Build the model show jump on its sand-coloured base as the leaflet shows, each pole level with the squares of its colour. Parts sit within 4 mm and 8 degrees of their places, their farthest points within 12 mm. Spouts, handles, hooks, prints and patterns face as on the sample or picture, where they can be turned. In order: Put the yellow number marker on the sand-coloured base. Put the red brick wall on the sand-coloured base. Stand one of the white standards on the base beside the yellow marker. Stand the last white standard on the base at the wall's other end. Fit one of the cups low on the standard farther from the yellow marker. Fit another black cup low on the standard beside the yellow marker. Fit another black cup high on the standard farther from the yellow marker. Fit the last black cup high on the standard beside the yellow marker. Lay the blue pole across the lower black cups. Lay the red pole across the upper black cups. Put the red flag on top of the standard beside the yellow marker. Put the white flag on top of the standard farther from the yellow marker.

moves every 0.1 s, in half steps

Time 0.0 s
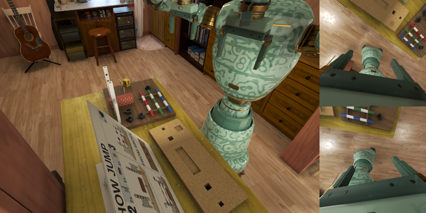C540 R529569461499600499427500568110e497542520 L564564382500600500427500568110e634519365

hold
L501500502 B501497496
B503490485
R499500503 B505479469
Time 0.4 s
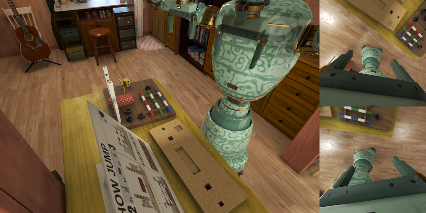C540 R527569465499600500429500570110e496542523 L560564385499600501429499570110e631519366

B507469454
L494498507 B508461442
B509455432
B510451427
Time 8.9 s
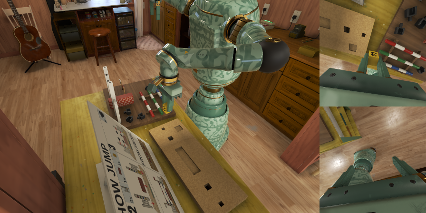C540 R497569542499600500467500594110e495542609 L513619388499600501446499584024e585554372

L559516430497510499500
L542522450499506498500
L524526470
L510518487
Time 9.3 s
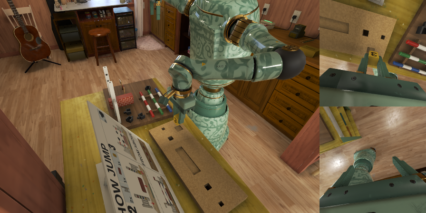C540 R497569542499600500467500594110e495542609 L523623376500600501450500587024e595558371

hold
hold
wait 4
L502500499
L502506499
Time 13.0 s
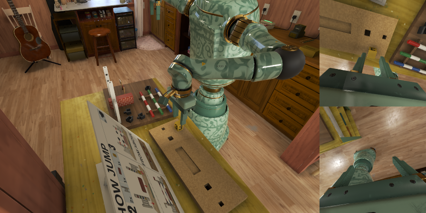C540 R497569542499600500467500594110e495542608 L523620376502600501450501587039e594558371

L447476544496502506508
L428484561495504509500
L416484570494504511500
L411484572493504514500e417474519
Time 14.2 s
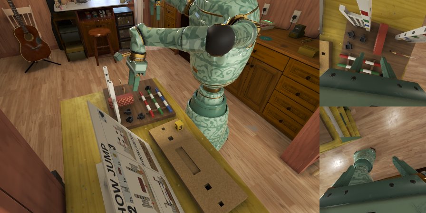C540 R497569542499600500467500594110e495542608 L474611416479597488457502590047e547548389

L466522518
L486518504
hold
hold
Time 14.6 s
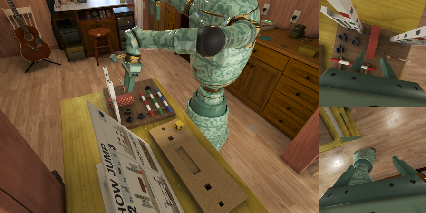C540 R497569542499600500467500594110e495542608 L468614420477596488458501591047e543550392

hold
hold
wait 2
L498510494501500502500
L495526489
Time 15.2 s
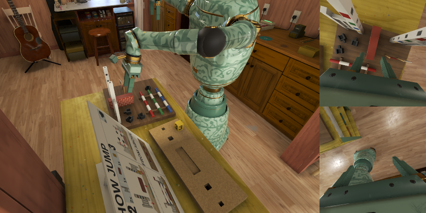C540 R497569542499600500467500594110e495542608 L467616419476596488458501591047e544551391

L492542486
L488550488501500502500
L488546492
L491540495
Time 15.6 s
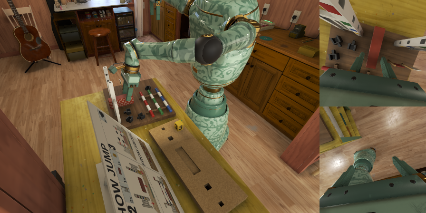C540 R497569542499600500467500594110e495542608 L465626417475596488458500591047e542557391

L495530498
L497520497
L497510499
hold
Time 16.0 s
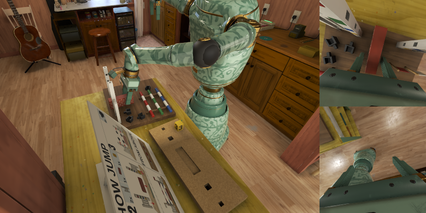C540 R497569542499600500467500594110e495542608 L464630416475596488458500591047e541560392

hold
L502498499500500500460
L502498499500500500460
L500498500500500500460
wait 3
L503500501500500500462
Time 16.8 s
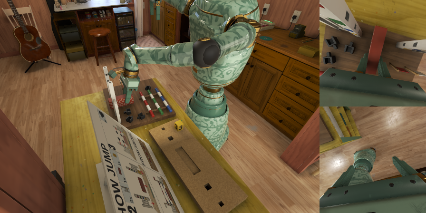C540 R497569542499600500467500594110e495542608 L464629416475596488458500591027e541560392

hold
hold
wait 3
L502486499
L506472500
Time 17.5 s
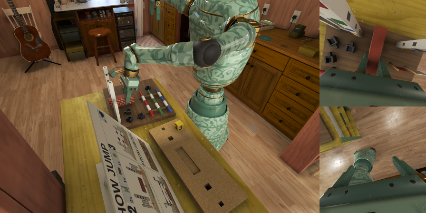C540 R496569542499600500467500594110e495542608 L464628416475596488458500591027e542560392

L524464496501492502500
L549464493500484500500e533468475
L574466484500474500500e549462467
L588464476502466499500e557458465
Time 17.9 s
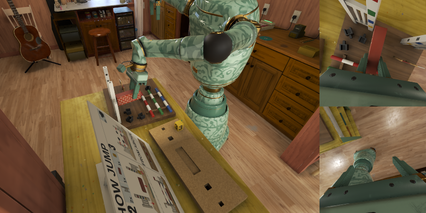C540 R496569542499600500467500594110e495542608 L475621414476596485446500584027e548553387

L594466465502458499500
L594470454501452497500
L589476443499448498500
L583478435499446498500
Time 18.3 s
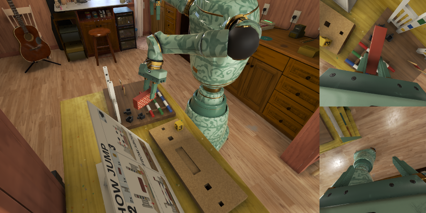C540 R497569542499600500467500594110e495542609 L494615404482596479421499561027e563547380

L577482431500444500500
L574484428500442500500
L570486423502442499500
L566490420501442497500
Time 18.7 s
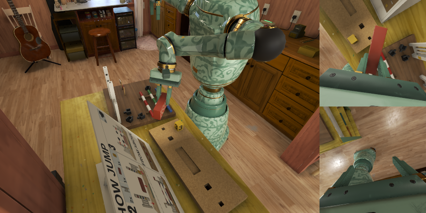C540 R497569542499600500467500594110e495542609 L509612388492596475403498524027e577546375

L562494415499444498500
L555496414497444499500
L551502409500446500500
L545508405500448500500
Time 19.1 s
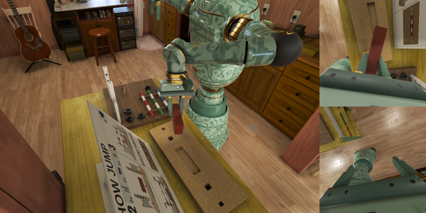C540 R497569542499600500467500594110e495542609 L520612370503597474401499485027e588549372

L536514400500450500500
L527522400497454499500
L518532408497462499500
L510536420498470501500
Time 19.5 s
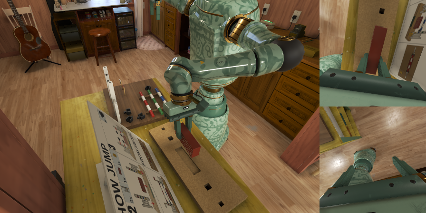C540 R497569542499600500467500594110e495542609 L525618350512596476411500455027e591552372

L505536444498482501500
L500530470498492501500
L500518489
hold
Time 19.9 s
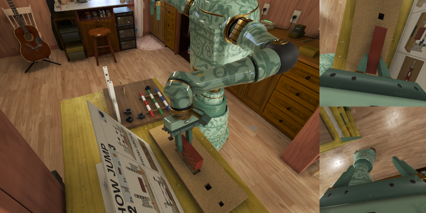C540 R497569542499600500467500594110e495542609 L525623344513596476413499450027e588554371

hold
L500498500
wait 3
L500500500
L500504500499500498500
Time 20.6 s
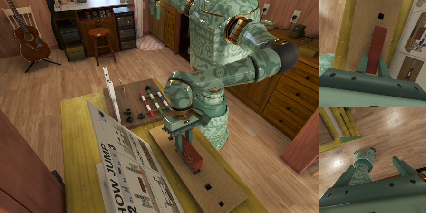C540 R497569542499600500467500594110e495542609 L525623344512596476413499450027e588554371

L500508500
L500510500499500498500
L502510499
L502510499499500498500
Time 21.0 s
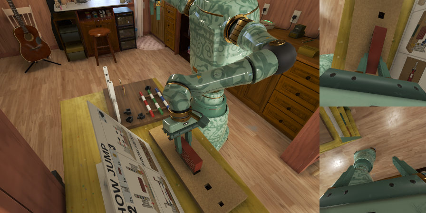C540 R497569542499600500467500594110e495542609 L525625344514596476413500450027e587555372

L500510500
L500508500497500499500
L500508500
L500510500
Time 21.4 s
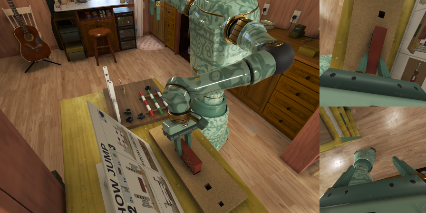C540 R497569542499600500467500594110e495542609 L525627344515596475413500450027e586555372

L500510500
L502510499
L500510500500500500500
L500512500
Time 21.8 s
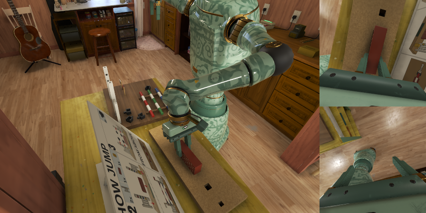C540 R497569542499600500467500594110e495542609 L525629344514596475414500450027e585556372

L500516500
L502520499
L502522499
L499502498500500500500
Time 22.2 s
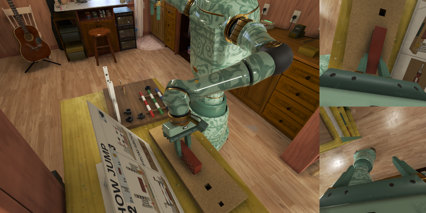C540 R497569542499600500467500594110e495542608 L525629344514596475413500450027e585556372

hold
hold
hold
hold
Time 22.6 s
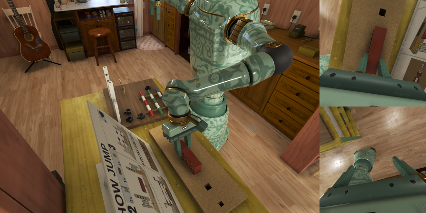C540 R497569542499600500467500594110e495542609 L525629344514596476413500450027e585556372

hold
L500500500
hold
hold
hold
L500498500
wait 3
L500500500500500500515
hold
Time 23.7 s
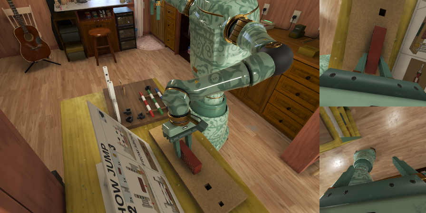C540 R497569542499600500467500594110e495542609 L525629344514596476413500450033e585556372

hold
hold
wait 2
L500482504
L496464510499500498500e504500500
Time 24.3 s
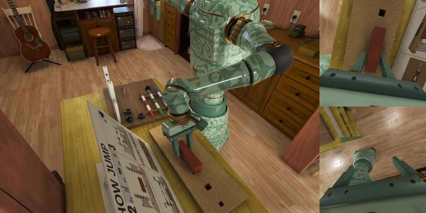C540 R497569542499600500467500594110e495542609 L525627344515596475413500450042e586556372

L490452517497502499500
L484452524497506499500
L468462542497514499500
L451474559499522498500
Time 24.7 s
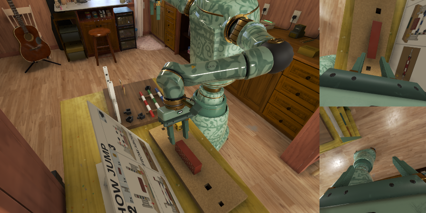C540 R497569542499600500467500594110e495542609 L520619351513595473410500456042e585554372

L439478573497532499500
L433476578495540498500
L431470579495546498500
L431466579495548498500
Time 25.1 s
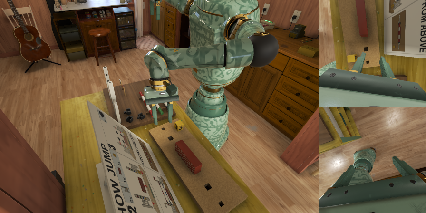C540 R497569542499600500467500594110e495542609 L505613367506594467401501485042e575550375

L432462576496550500500
L436460575494552500500
L436460575494554500500
L436458575494556502500e459480521
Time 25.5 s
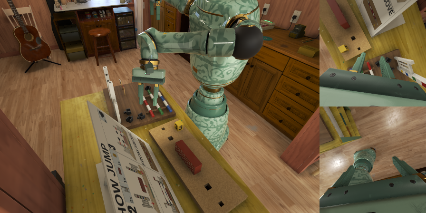C540 R497569542499600500467500594110e495542609 L493606381494593463402501518042e565546379

L435458573494556502500e462482522
L434458575495556504500e462482524
L434460575495554504500e459488526
L433460578495552504500e457492527
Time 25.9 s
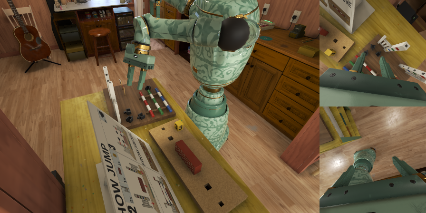C540 R497569542499600500467500594110e495542608 L477597399476591466419501559042e556543384

L432462581495552504500e454496530
L432464581495550504500e456502534
L431470583498546505500e451502538
L429474584498542505500e449504543
